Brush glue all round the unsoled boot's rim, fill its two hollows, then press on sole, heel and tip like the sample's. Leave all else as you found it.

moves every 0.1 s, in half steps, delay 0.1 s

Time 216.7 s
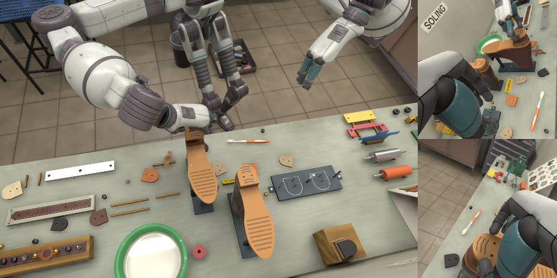C559 R493666358498598518598498519030t524524637i524592638m509555580e393625418 L580633386499600500564500577031t522468653i529417655m505416654e664647466

hold
hold
R500502500
R501504502
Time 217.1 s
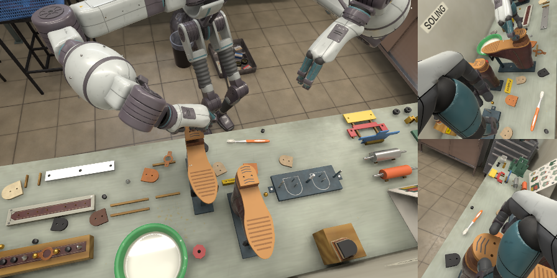C559 R493666358497598519598499520030t524524637i524592638m509555580e393625418 L580633386499600500564500577031t522468653i529417655m505416654e664647466

R501508502501502502500
R501510502
R500510500
R498510501501500502500
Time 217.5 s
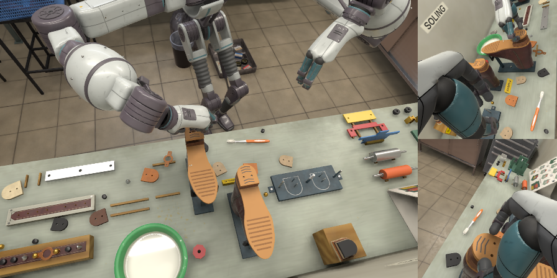C559 R493667358497598520598499519030t524524637i524592638m509555580e393625418 L580633386499600500564500577031t522468653i529417655m505416654e664647466

R498510501
R500510500
R500510500
R500510500
